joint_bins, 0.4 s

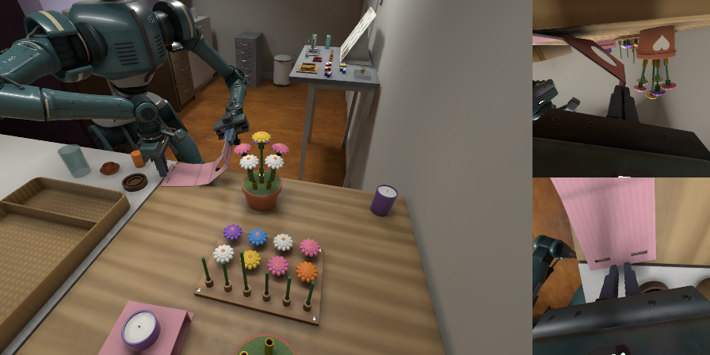R joints 89 52 -112 122 -103 71 -144, 362 -200 15, 0 0 -100, 57 -82 0, 12. L joints 35 29 -63 97 -50 1 75, 512 -49 96, 55 -84 0, 79 52 33, 2. Torso joints 357. Base. Camera 980 -561 517, -42 65 -64, 84 54 1

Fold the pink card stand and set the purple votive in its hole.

129 127 128 128 128 129 128 27 143 135 103 142 109 104 102 0 128 128 128 128
